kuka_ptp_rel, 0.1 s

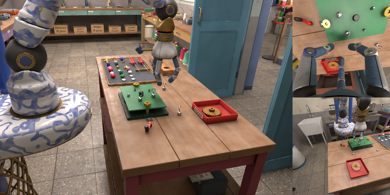R joints -7 23 -4 105 3 52 -48, 503 33 979, 0 1 -100, 65 76 1, 42, tips 0 -29 146, 25 15 147, -25 15 146. Torso joints 544. Base. Camera 219 -740 1300, 25 87 -44, 96 -27 2

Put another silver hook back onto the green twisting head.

PTP_REL {A1 2.39, A2 2.56, A3 0.47, A4 -2.78, A5 -0.05, A6 0.26, A7 -4.89}
GRIP(43.1)
